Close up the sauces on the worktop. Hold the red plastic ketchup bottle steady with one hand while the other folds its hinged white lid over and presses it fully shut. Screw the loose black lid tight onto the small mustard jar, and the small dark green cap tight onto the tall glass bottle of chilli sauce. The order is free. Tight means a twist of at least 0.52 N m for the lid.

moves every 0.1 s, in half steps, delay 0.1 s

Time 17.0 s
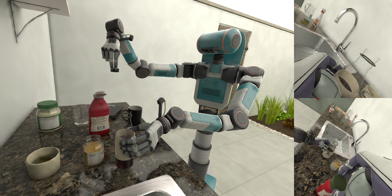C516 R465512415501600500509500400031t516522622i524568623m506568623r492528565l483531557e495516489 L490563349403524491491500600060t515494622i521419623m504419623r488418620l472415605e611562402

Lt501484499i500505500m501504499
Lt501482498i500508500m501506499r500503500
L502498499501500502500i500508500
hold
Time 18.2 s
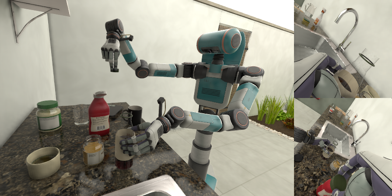C516 R465512415501600500509500400031t516522622i524568623m506568623r492528565l483531557e495516489 L490563348403524491491500600057t513490623i521419623m504418623r487418620l472422607e611562402

L506442564t506485497m500507499r501504499e508506499
L508452582
L509456590e506512506
R503500501 L508462593e504504501
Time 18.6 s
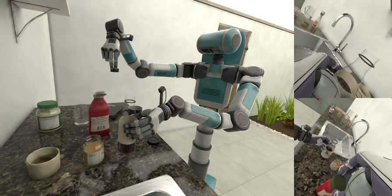C516 R465512415501600500509500400031t516522622i524568623m506568623r492528565l483531557e495516489 L491553360403524491491500600057t513490623i521418623m503418623r487417619l472422607e612564402

R509502497 L509478597e501510508
R518506491 L509500597e502510510
R530516483 L509526590e504518516
R544526474 L509540578t505485497r500504500e506520517
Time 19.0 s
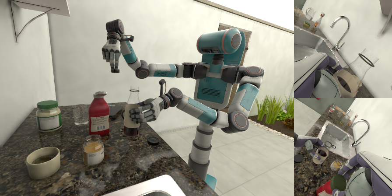C516 R467513414501600500509500400031t516522622i524568623m506568623r492528565l483531557e495517489 L493550381403524491491500600057t514490623i521418623m503418623r488418619l472422607e613566404

R559536462 L507548559e506520517
R567540455 L505540537e506518517
R572544453 L504532518e507514512
R570542453 L502522506e505508507
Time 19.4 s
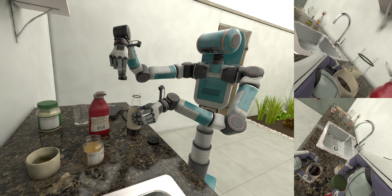C516 R478521406500600500509500400031t516522622i524568623m506568623r492528565l483531557e496524487 L494560393403524491491500600057t514490623i521418623m503418623r487418619l472422607e615571408

R562536459 L502508499e503502501
R550530467 L503502501
R535520479
R521510488
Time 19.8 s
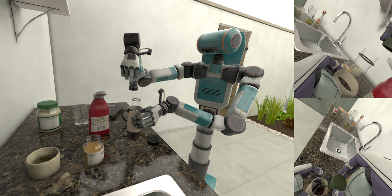C516 R491529396500600500509500400031t516522622i524568623m506568623r492528565l483531557e498531483 L494563394403523491491500600057t516489623i521418623m503418623r487418619l472422607e615572409

R512504498
L503500501
L502498499
hold
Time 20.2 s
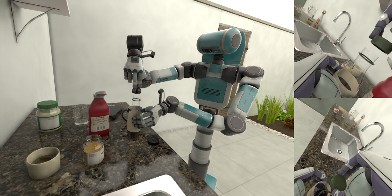C516 R494531395501600500509500400031t516522622i524568623m506568623r492528565l483531557e499532482 L494563394403524491491501600057t517489623i521418623m504418623r488418619l472422607e615572409

hold
R503498501499500503500 L502498499t500485497i499509500r500504500
R503500501496500506500
R505504502493500509500
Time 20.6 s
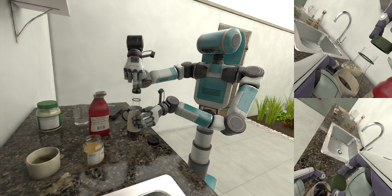C516 R494531395500600500509500400031t516522622i524568623m506568623r492528565l483531557e499532482 L494563394403524491491500600057t517489623i521418623m504418623r487419619l472422607e615572409

R505504502489502510500
R505504502488502513500
R507506502490500512500
R507504502493500509500 Lt498485497r501504500
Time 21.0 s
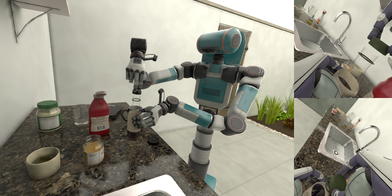C516 R495532394492599492509493401031t516522622i524568623m506568623r492528565l483531557e499535486 L494563394403524491491500600057t517489623i521418623m503418623r487419620l472422607e615572409

R504502501495500504500
R503504501496500501500
R503508503
R501506502
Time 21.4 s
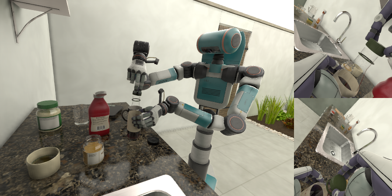C516 R495533394488599488509489401031t516522622i524568623m506568623r492528565l483531557e499537489 L494563394403524491491500600056t517489623i521418623m503418623r488419620l472422607e615572409

R499506498
R497506499
R497502499502500499500
R495500498507500495500
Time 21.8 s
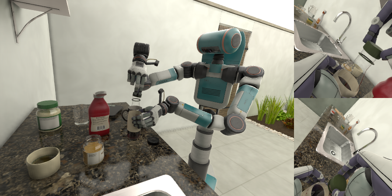C516 R495535394488598488509489401031t516522622i524568623m506568623r492528565l483531557e499538489 L494563394403524491491500600056t516489623i521418623m503418623r488419620l472422607e615572409

R495500493511500490500 Lt497485497i500509500
R498502494514500484500
R501504496515500484500
R499502498511500490500
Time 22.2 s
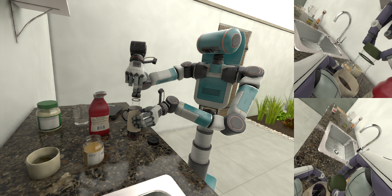C516 R494536394495600495508495400031t516522622i524568623m506568623r492528565l483531557e499536485 L494563394403524491491500600056t516490623i521418623m503418623r488419620l472422607e615572409

hold
hold
hold
R502500499t502526492i499486497m500489496r500501499l501500501 Lt499475494i500514499m501509498r500505499
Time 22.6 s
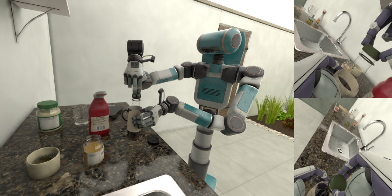C516 R494536394500600500508500400031t516522622i524568623m506568623r492528565l483531557e499535483 L494563394403524491491500600056t515490623i521418623m503418623r488419620l472422607e615572409

R502504499t503534487i498482495m499485494 Lt500467491i500519498m501511498r500506499
R500506500m499484494r500500498
R500504500500504500500t504535486i497480494m500483493l501500500
R500504500500522500500 Lt500467490m500511498
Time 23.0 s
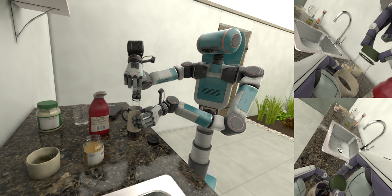C516 R494537393500600500508500400030t515523622i524567623m505567623r492529565l483531557e500535483 L494563394403524491491500600056t515489623i521419623m504419623r488419619l472422607e615572409

R500504500500544500500
R500504500500568500500
R502504499500584500500
R502504499500590500500e506496481
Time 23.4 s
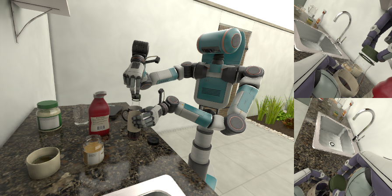C516 R494537394499600500485500401030t514522622i525567623m507567623r492529564l483531556e499536484 L494563394403524491491500600055t515489623i521418623m503418623r488419619l472422607e615572409

R502504499500592500500
R500504500500592500500t506536485
R503504501500590500500e512474455
R504504499500582500500e501446468
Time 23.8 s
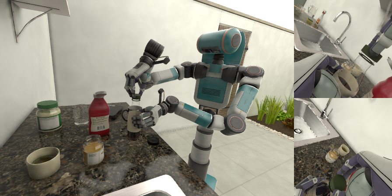C516 R494537394500600501427500432029t514522622i525566623m507567623r492529564l483531556e502535477 L494563394403524491491500600055t515488623i521418623m503418623r488418619l472422607e615572409

R503504497500572500500t508536485e493408479
R504504499500570500500e493382488
R501504502500574500500e506374481
R501506502502578499500e524382466 Le502500499
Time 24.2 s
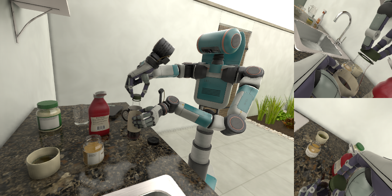C516 R494537394500600500401500490030t515522622i525567623m507567623r492529564l483531556e501516472 L494563394403524491491500600055t516488623i521418623m503418623r487418619l472422607e615572409

R501506502502584499500e541394455
R499504503500590500500e553412447 L501500502
R499504503500592500500e563430439
R500504500502588499500e569450439 Lt498468491i500520499m501512498r501507500
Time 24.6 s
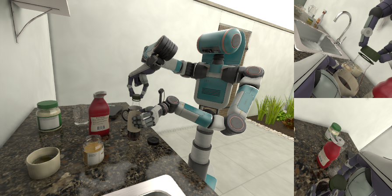C516 R494537394500600500414500550030t516522622i525567623m507567622r492529564l483531556e509493463 L494563394403523491491500600055t516488623i521418623m503418623r487418619l472422607e615572409

R502504499500574500500e563468443
R504504499500558500500t504528490i497485496m499487495e551486454
R501502497500534500500t501510498i499495499m500496499r500500499
R501502497500514500500t500499500i500501500m500501500r500500501l500500501
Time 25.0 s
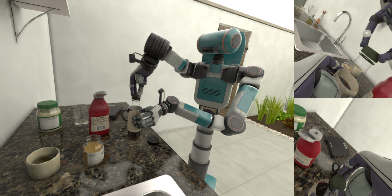C516 R494537395500600500450500586030t516522622i525567623m507567622r492529564l483531556e522485451 L494563394403524491491500600056t516488623i522418623m503418623r488419620l472422607e615572409

R502504499500506500500r499500500l499500500e508498493
R502502499500504500500t500499500r500500499l501500500
Ri500501500m500501500r500500499l501500500
Rt501497500i500502500m500502500l501500500
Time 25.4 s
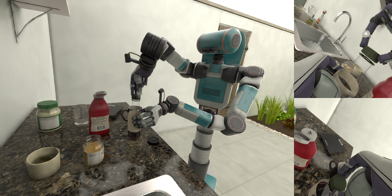C516 R494537395500600500461500592034t516520622i526569623m507569623r492529565l482531556e524485449 L494563394403524491491500600056t515489623i522418623m503418623r488419620l472422607e615572409

Rt501495500i499507500m500507500r500500503l500500504
Rt500496500i498509500m500509500l500500508
Rt499499500i499506500m500508500r499501509l500500506
R502500499i499502500m500503500r499501506l500501509
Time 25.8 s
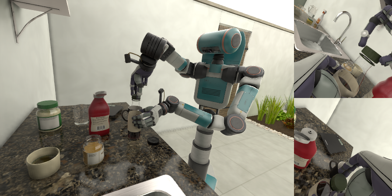C516 R494538394500600500461500592044t516516622i525575623m507576623r492529567l482530559e524485449 L494563394403524491491500600056t515489623i522419623m504419623r488419620l472422607e615572409

Rm500499500
R502500499r500501503
Rr500501503l500502504 Lt500467490i499519498
Rr500501503l500501502
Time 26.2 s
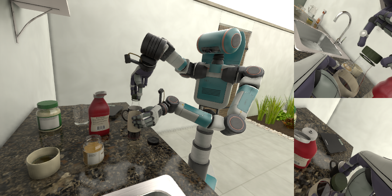C516 R494538394500600500461500592046t516517622i524578623m507578623r491530574l482531567e524485449 L494563394403524491491500600056t514489623i522419623m504419623r488419620l472422607e615572409

Rr500501502l500501502
Rl500501502
hold
R499500503500504500500
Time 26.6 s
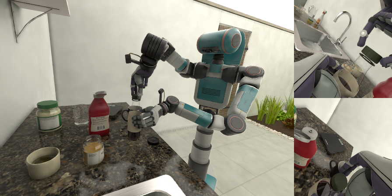C516 R494538394500600500461500592046t516517622i524578623m507577623r492531578l482532570e524485449 L494563394403524491491500600055t514489623i522419623m504419623r488419620l472422607e615572409

R498500501500490500500
R500500500500462500500e487472524 Lt501467490
R502498499500434500500 L502498499
R503498501500414500500
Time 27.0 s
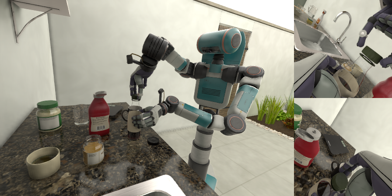C516 R494538394500600500450500587046t516517622i524578623m507577623r492531578l481533570e523483451 L494563394403524491491500600055t514489623i522419623m504419623r488419620l472422607e615572409

R500498500499402498500e464454572
R500498500499398498500
R502498499500396500500e448490585
R502498499500396500500
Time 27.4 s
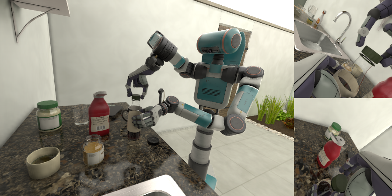C516 R494538394500600500406500534046t515517622i524578623m507577623r492531578l481533570e515474466 L494563394403524491491500600055t515489623i522419623m504419623r488419620l472422607e615572409

R500500500500398500500
R502498499497398499500 Lt502467490i499519498
R504498499499398498500e458526585
R503500501500398500500
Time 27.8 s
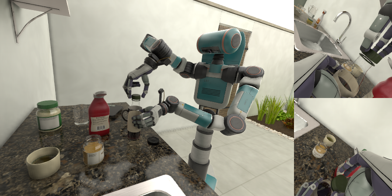C516 R494538393500600500410500457046t515517622i524577623m507577623r492531578l481533570e504477485 L494563394403524491491500600055t515489623i522419623m504419623r488419620l472422607e615572409

R500500500500402500500
R500500500499410498500
R500500500499418498500t500502500i500497500m500498500e484536525
R500500500499428498500t500505500i500494500m500495500
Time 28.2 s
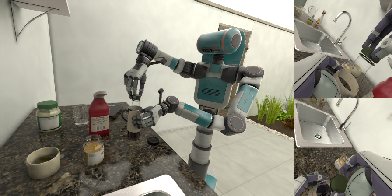C516 R494538393499600501462500408046t515517622i524577623m507577623r492531578l481533570e497485498 L494563394403524491491500600055t515489623i521419623m504419623r488419620l472422607e615572409

R500500500499438498500i500494500
R498504501500460500500t499500500i500493500m500495500
R497506499500484500500i500493500m500495500
R500504500500494500500i500493500m500495500
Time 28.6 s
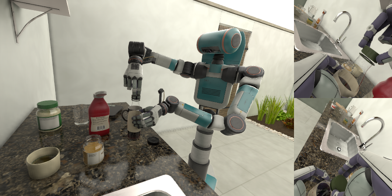C516 R494538393500600500503500400037t516520622i524572623m507573623r492531578l481533570e495491499 L494563394403524491491500600055t515489623i521418623m504419623r488419620l472422607e615572409

R500504500500500500500i500493499m500495500
R498502501500520500500i500498499m500495500
R501500502500544500500i500499500m500495500e508470504
R501500502501566502500t500503499m499500500
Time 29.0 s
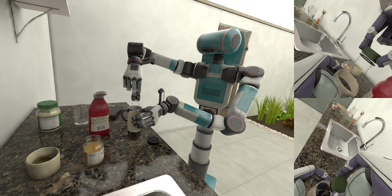C516 R494539394500600500501500400034t515517623i524565623m507566623r492531578l481533570e495491499 L494563395403524491491500600055t515489623i521419623m504419623r488419620l472422607e615572409

R502500499501578502500t501516497i499493499m499494498r500499498l501499499
R502500499500584500500t503527492i498486496m499488494r500499496l501499496 Lt503467490
R502500499499588498500t504536487i497480494m499481491l502499496
R502500499500592500500r500499496l502500496e529460445
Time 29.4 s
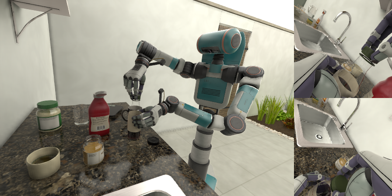C516 R494539394500600500456500410031t514519622i524565623m506567623r492531577l482532570e499483497 L494563394403524491491501600055t515489623i521419623m504419623r488419620l472422607e615572409

R503500501500592500500i496481494m499481491r500499496l502500496
R501500504500592500500t505534487m500481492r500499496l501499496
R501500504502592499500r500499496l501499496e540482422
R503500501502592499500r500499496l500499496
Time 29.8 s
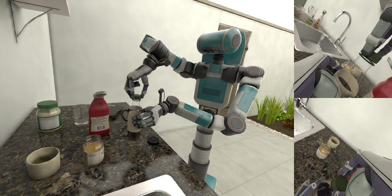C516 R494539393500600500409500458029t514521622i524564623m505566623r492530573l483532564e505476484 L494563394403524491491500600055t515489623i521419623m504419623r488419620l472422607e615572409

R504500501500592500500
R504500501500592500500t505535487r500499496l500500497e542512421
R503500501501590497500
R504502501501580497500t509535487m497480491r500500496
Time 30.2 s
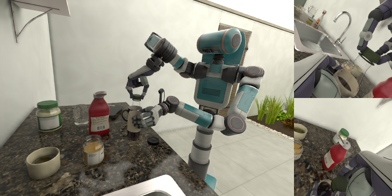C516 R493539394499600500406499534029t512520622i524563623m508566623r492529568l483530559e514476467 L494563394403524491491501600055t515489623i521419623m504418623r488418620l472422607e615572409

R504502501499564498500
R504500501499538498500t513535487r500500497l501501499
R504500501499516498500t517535487m500478490
Rt519535486
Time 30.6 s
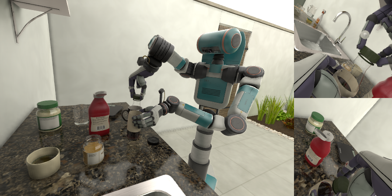C516 R494539394499600500431499572028t505521621i523561622m505567623r492528565l483531557e519481457 L494563394403523492492500600055t515489623i522418623m504418623r488418620l472422607e616572408

hold
Rt520536486i497484495r500501498l500500501
R502500499499510498500e507500491 Lt504467490i498520498r500507499
R502500499499522498500t521536486
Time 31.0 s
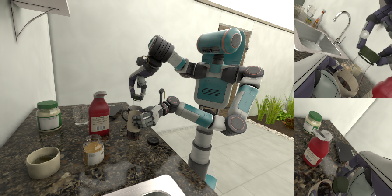C516 R494539394499600501432499573028t506521621i524561622m508567623r492528564l484531556e519481456 L494563394403523493492500600055t515488623i522418623m504418623r488418620l472422607e616572408

R503502497499530496500t522537485m497477489
R502502499499532496500
R502500499497522499500t525537485
R502502499497510499500t526537484m494476488
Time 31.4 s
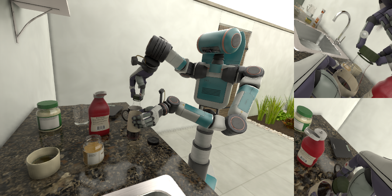C516 R494539394499600501446499584027t504521621i525560622m511567623r492529564l483531556e521484452 L494563394403523493493500600055t515488623i521418623m504418623r488418620l472422607e616572408

hold
Rm494475487
Rt521532489i497487495m494476488 Lt503470491i499518499
R502502499t511514498i498495499m499491497r500500499 Lt503473493i499516499m500511498r501506499
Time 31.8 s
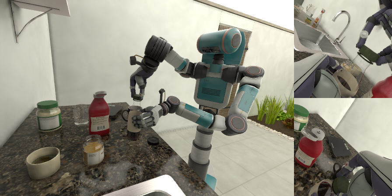C516 R494539394499600501448499585027t504521621i525560622m511567623r492529564l483531556e522484452 L494563394403523493493500600055t515488623i521418623m504418623r488418620l472422607e616572408

R500500500t500501500i501501501m509502501r500499500l501500500 Lt502477494i499515499r501507499
Rt500501500i501502501m509503501r499500500l500500499 Lt502479494i499515499m500509498r500506499
R500500500t500501500i500502500m503502500r500500499l499500500 Lt501480495m501508499
Rt501500500i500502500m502501500r500501500l500500501 Li499514499
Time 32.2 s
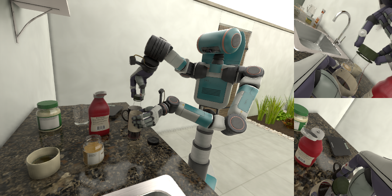C516 R494539394500600500448500586030t503518621i525560622m509567623r493528564l483531556e522484452 L494563394403524493493501600053t516487622i521418623m503419623r488419619l472422607e616572409

Rt502499500i500503500m501502500l500500501 Lt500481495
Rt505497499i500512500m501506499r500500503l501500503 Li499513500m500507499r501505500
R502500499t509496500i500516500m498509500r499501505l500500505 Li499512500
Rt509495501i499516500m497510500r499501506l500500509 Lt499482496
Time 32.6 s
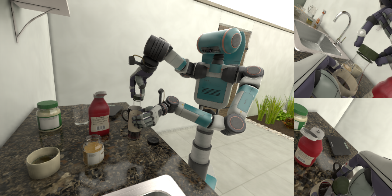C516 R494539394500600500449500586036t504517621i525565623m511571623r492529565l483531557e522484452 L494563394403524491491501600054t517487622i521418623m504419623r488419619l472422607e615572409

Rt506498501i499509500m497506500l500501510
Rt504500501m497503500r500501503l500501507 L502500499
Rr500501503
R501490502r500501503
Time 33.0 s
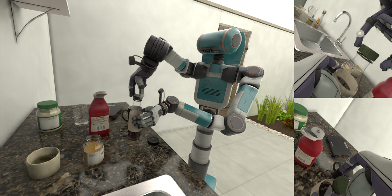C516 R494539394500600500449500586051t513514622i524580623m508580623r492530573l482531566e522485452 L494563394403524491491500600054t517488623i521418623m503420623r488419620l472422607e615572409

R501480502t501501500r499501503l500501502
R499466504498496501500l500501502 Lt497481496m501505499
R499456509497490503500r500500502l500501502
R497460514492482507500
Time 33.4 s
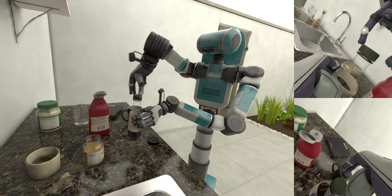C516 R494535395500600499448500586051t515514622i524580623m507580623r491532576l482532569e522483453 L494563395403524491491500600054t516488623i521418623m504420623r488419620l472422607e615572409

R492474520486474509500e474452558 L501500497
R490482525484470510500
R491484527486470509500
R491484527486468509500 L502492499
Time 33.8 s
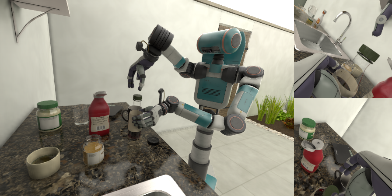C516 R492529398494599490434503575051t515515622i524580623m507580623r492532578l482533570e517473465 L494563394403524491491500600054t516488623i521418623m504420623r488419620l472422607e615572409

R491484529484468510500 L502484499
R491482529484470510500 L500472489
R491482529484470510500 L498460477e494480479
R491482529484468510500 L499464451t504481496i501511499m500506499r501505500l500501500e500474470
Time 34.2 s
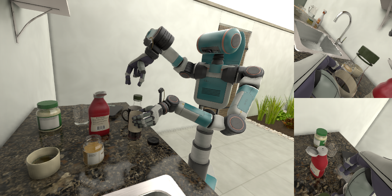C516 R490526403491597479419505559051t515515622i524580623m507580623r492532578l482533570e510469481 L494562394403524491491500600054t513488622i520419623m504419623r488419620l472422607e615572408

R492484531485468512500 L501482427e509476467
R489484529485470512500 L501492408e511476464
R489486529483472511500 L501492404t505481496i501510500e509474465
R481494530479476512500e468544582 L503492403e507470468
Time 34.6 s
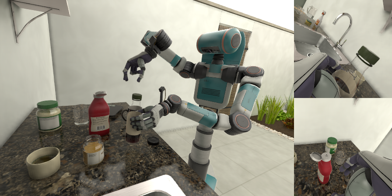C516 R487523408490593466407503537050t515515622i524580623m507580623r492532578l482533570e505469498 L493558381403524491491500600054t511488622i520420623m503419623r488418620l472421607e616567402

R470506530472484512500 L500492406t506481496i500510500r500505499l499500500e502468471
R463516526467494510500 L499494409e497468475
R463520522467502510500e479560561 L500496417e494470479
R468520518471504508500e481564547 L502504435
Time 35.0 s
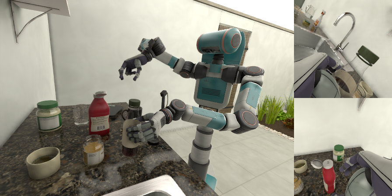C516 R481523414488583445403500522050t515515622i524580623m507580623r492532578l482533570e499480516 L493558357403524492491500600054t512488622i521419623m503419623r487418620l472421607e617560396

R472520517474506505500 L503516461t506481496r501505500l501500500
R479514514481504505500 L503520484
R490508508488502502500 L503520497t506484497i500509500
R497502503494502500500 L503510501t502493499i500504500m500502500r500502500
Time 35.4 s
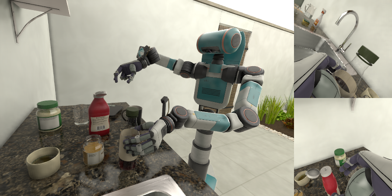C516 R474527416482570431403500525050t515515622i524580623m507580623r492532578l482533570e496490524 L493562347403524492491500600054t513488622i520419623m503419623r487418620l472421607e616558394

R500500500 L503506501t499500500i499500500m500499500r500499500l499500500
Lt498501500i499500500l499499500
Li499500500m500499500r500499500l499498500
Lt499500500i500499500m500499500r500499500
